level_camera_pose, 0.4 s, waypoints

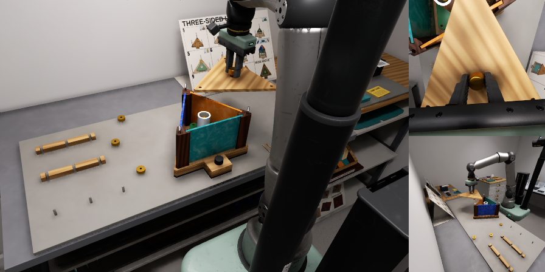R 113 433 853, 0 100 1, -60 0 80, 27. Base. Camera 660, 4 63 77, 100 -6 0
R528608463500600501440500580027 B500500500

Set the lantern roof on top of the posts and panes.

R512601439500600500421500561018
